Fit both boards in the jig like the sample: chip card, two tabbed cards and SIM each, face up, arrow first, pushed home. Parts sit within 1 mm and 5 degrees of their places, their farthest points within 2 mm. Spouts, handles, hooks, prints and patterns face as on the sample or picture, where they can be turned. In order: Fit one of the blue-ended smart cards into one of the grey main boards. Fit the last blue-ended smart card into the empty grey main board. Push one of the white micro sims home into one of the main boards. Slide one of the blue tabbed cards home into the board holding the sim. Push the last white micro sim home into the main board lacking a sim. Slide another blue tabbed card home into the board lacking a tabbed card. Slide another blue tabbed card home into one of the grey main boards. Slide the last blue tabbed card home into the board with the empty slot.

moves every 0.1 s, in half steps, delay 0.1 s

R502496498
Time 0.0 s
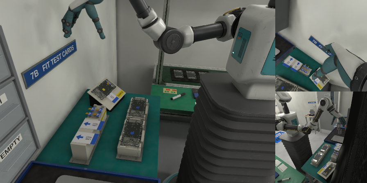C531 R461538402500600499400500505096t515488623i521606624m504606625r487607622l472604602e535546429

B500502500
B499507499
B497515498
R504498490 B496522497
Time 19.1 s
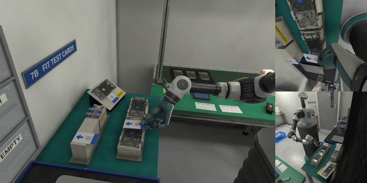C531 R516621390421514440511599509000t515541624i523552626m508550625r490542556l478542551e630590416

R586532489
R562532492t501514495i499494498m498492496r500501500
R536524495t501512496i499495498m498493497
R514510496
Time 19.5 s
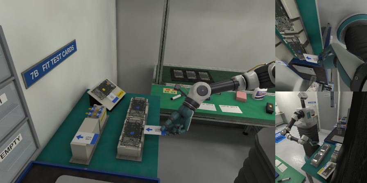C531 R535627388422514440511599508000t516540624i524552626m508550625r490542556l478542551e646578423

hold
hold
hold
hold
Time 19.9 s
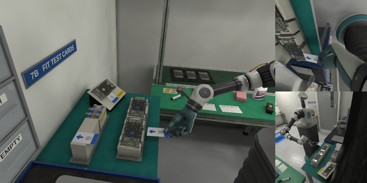C531 R537629388422514439511599508000t516540624i524552625m507550626r490543556l478542551e647577424

R496498498
R494500498
R496500498
hold
hold
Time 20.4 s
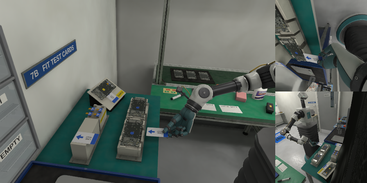C531 R536629388422514439511599508000t516540624i524552625m507550626r490543556l478542551e647578423

R496502500502496500500
R490508500504492502500
R484512501508488504500
R482516503510486502500
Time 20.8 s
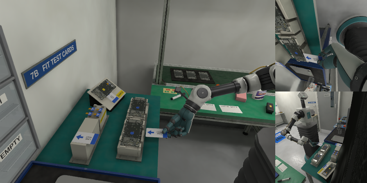C531 R535630388424514437509599511000t516540624i524552625m507550626r490543556l478542551e646580422

R484514503506490496500
R488512502502494488500
R494508500500498486500
R496504500498498488500
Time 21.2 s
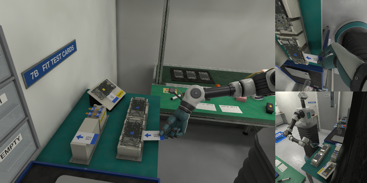C531 R533634389429520432513598515000t516540624i524552625m507550626r490543556l478542551e642586419

R498500498498500492500
hold
R500498498
Ri499496499m498493496
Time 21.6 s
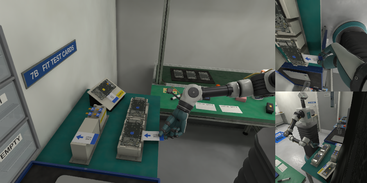C531 R533635389430522432517598514000t516540624i524552625m507551626r490543556l478542551e640587418

hold
hold
R496498498
R494498498500498500500
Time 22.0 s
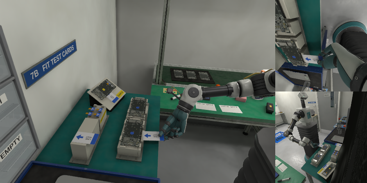C531 R533635389430522432517598514000t515540624i524552626m505551626r490543556l478542551e640587418

R492498498
R492498498
R494498498500502500500
R496496500502506502500
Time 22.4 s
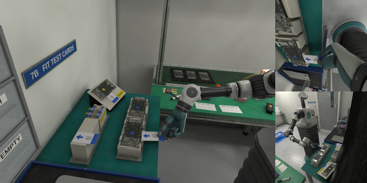C531 R531635389431522431517598514000t515540624i524552626m505551626r490543556l478542551e639588417

R498496498504508504500
R498498494504510504500
R498498492502512502500
R496496492502512500500
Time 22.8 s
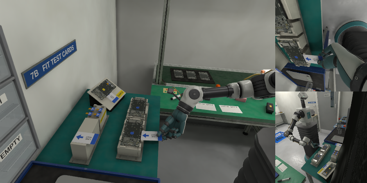C531 R531635389426521436515598515000t515540624i524552626m505551626r490543556l478542551e640587417

R494494492502510500500
R494494494502508498500
R494496494502506496500
R492496496500500496500
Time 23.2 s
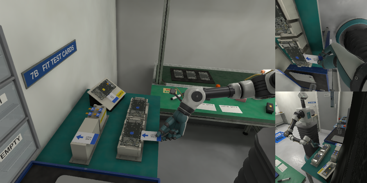C531 R530634388422523442517597515000t515540624i524552626m505550626r490543556l478542551e641588417

Rt501513495
R494498500500498500500t501515495i499494498m500493496
Rt502516494i499493497m500492495
Rt502517494i498493497m500491495
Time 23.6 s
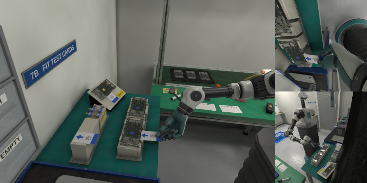C531 R529634388422524442518597515000t515541624i524552626m505551626r490543556l478542551e640588417

hold
Rt503525489i497489495m499487493
Rt505532483i496485492m499483490
R494496498t505533482i496484492m498483489
R490496498500498498500m496482488
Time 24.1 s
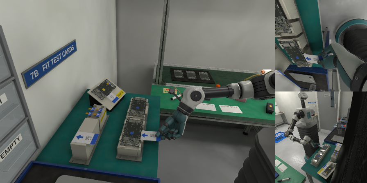C531 R529634388422524442518597515000t515541624i523552625m508550625r490543556l478542551e640588417

R488498498t505532483i499482492m498481489
R486496498500498498500i501481491m499482489
R486496498500498500500
Ri499482492
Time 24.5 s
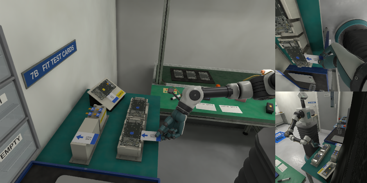C531 R529634388423525441519597516000t514542624i520552625m506551626r490543556l478542551e638589416

Ri497484493
hold
hold
R490498500i492488495
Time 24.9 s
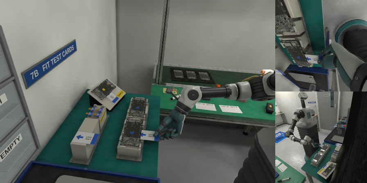C531 R527634388424524440519597516000t515541624i528551625m506551626r490543556l478542551e637590416

R484500501t503530485i493490495m499483490
R482500499t503527487m499484490
R480500499t505529485i495486493m499482489
R480500499t506532483i495484493m498481488
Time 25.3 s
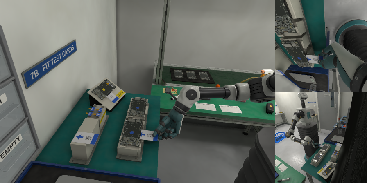C531 R526634389424524440519597516000t514542624i525552625m506551626r490543556l478542551e636591415

R480498499
R484498497
R488498498i499482491m497480488
R492498498
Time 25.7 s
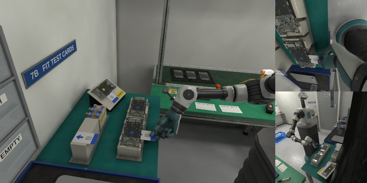C531 R523634389424524440519597516000t514542624i519552625m507551626r490543556l478542551e633593413

hold
hold
R490498498
R488498498
hold
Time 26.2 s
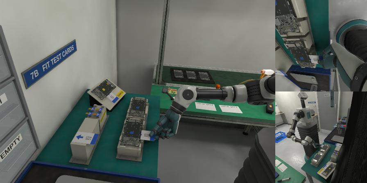C531 R523634389424524440519597516000t515542624i521551625m507551626r490543556l478542551e633593413

hold
R492498498500500502500
R492498498500500504500i498483492m497480487
R492498496
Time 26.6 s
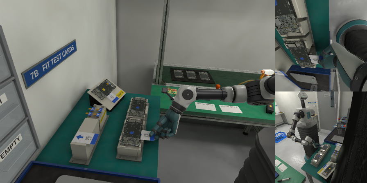C531 R523634389424524440518597516000t514542624i521551625m507551626r490543556l478542551e633593413

Rt505532483i498484492
Ri496487494
Ri497485493
R498498498i499482491
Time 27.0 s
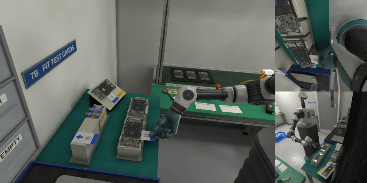C531 R523635389424523440517597516000t514542624i520552625m507551626r490543556l478542551e633593413

Ri496486493
Ri495488494
Ri496485493
hold
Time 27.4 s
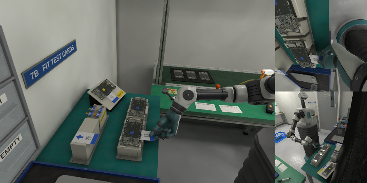C531 R523635389424523440517597516000t515542624i524552625m507551626r490543556l478542551e634593413

R498498498
Ri498483492
hold
hold
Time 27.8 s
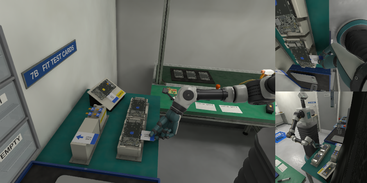C531 R523635389424523440517597516000t515542624i522552625m507551626r490543556l478542551e634593413

Rt504525489i499486494m498484491
R496498498t501509497i500495498m499494497
R492496498t500499500i499501500m500501500
Rt500497500i499503500m500503500
Rt500495500i499505500m500505500
Rt501488500i500513501m500515500r500499502l501498502
Rt501490500i501510500m500511499r500498506l500499503
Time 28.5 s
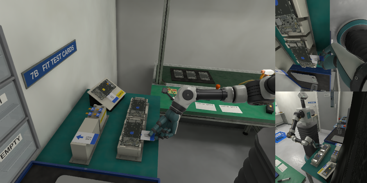C531 R522634389424523440517597516002t514538624i521555626m506554626r490543556l478542551e633593413

Rt501494500i502506499r500499504l501498506
Ri502501499m500500499r500499503l500499503
Rr500500502l501498503
Rl501499503
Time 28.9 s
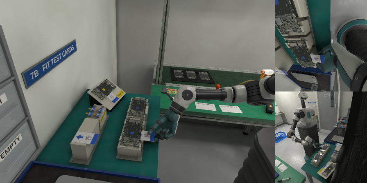C531 R522634389424523440517597515021t515529624i523564625m506565625r490541561l478540556e633593413

R502498498r500500502
Rr500500502
R504498498r500500502l500500501
R506498498r500500502
R512498500
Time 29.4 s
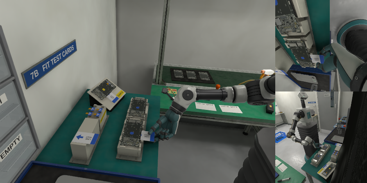C531 R523634389424523440517597515020t515529624i523564625m506564625r490541564l479539559e634593413

R520498505
R530498511
R536496515
R538494515
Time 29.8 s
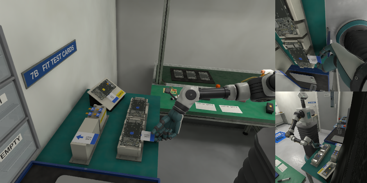C531 R527635390424523440517597516020t515529624i523564625m506564625r490541565l479539559e637590416

R536490513
R526480509
R512468504
R498452498
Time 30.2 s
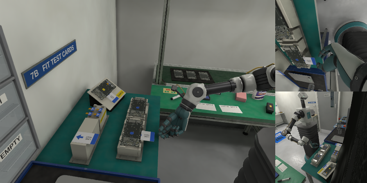C531 R534633394424523440517597516020t515529624i523564625m506564625r490541565l479539559e643580423

R484438489
R457440475
R431450462
R411470455498502502500
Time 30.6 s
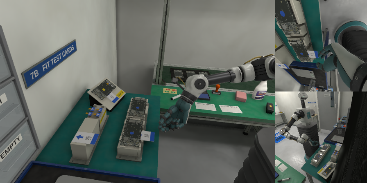C531 R531622392424523440517597516020t515529624i523564625m506564625r490541565l479539559e640574427

R401488455496502504500
R397498455494500506500
R399500457494500506500
R401502457494500506500
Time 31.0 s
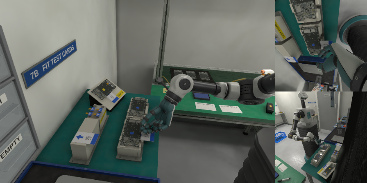C531 R511618383423519440515598513020t515529624i523564625m506564625r490541565l479539559e622595411

R403504459496500504500
R401512465496502504500
R407518475
R431518484
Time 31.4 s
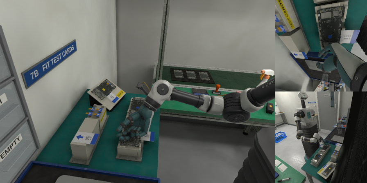C531 R489620375422514439511599508020t515529624i523564625m506564625r490541565l479539559e602602395

R454514490
R480506495
hold
R502496500
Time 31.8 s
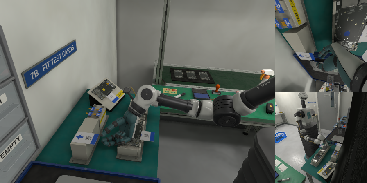C531 R478623372422514439511599508020t515529624i523564625m506564625r490541565l479539559e591601389

hold
hold
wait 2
R504496498
hold
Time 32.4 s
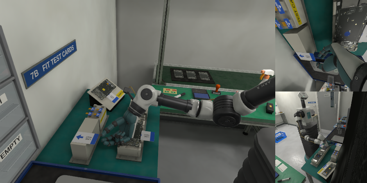C531 R478623373422514439511599508020t515529624i523564625m506564625r490541565l479539559e591601389

R504496498
hold
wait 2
R496498498
R488500500
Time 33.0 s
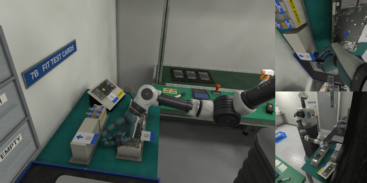C531 R478623373422514439511599508020t515529624i523564625m506564625r490541565l479539559e592601389

R478502499
R470504501
R468502501
R470500501
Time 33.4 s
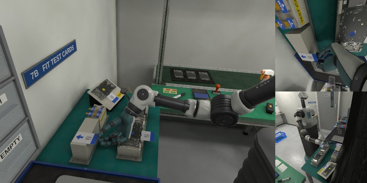C531 R474624373422514439511599508020t515529624i523564625m506564625r490541565l479539559e587599388

R476498501
R484498501
R494496500
hold
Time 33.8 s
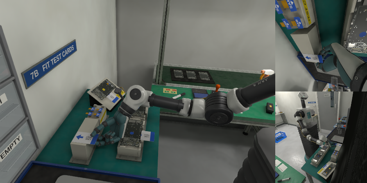C531 R468625374422514439511599508020t515529624i523564625m506564625r490541565l479539559e582596387

hold
Rt500504500i501496500m500496500
hold
Rt500504500i500496500m500496500
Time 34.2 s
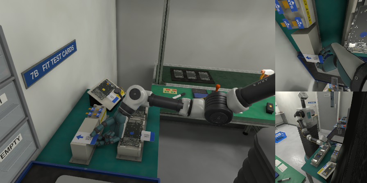C531 R468625374422514439511599508017t515531624i524563625m506562625r490541565l479539559e582596387

Rt500504500i500496500m500496500
Rt500504500i500496500m500496500
Rt500504500i500495500m500496500
Rt500504500i500495500m500495500
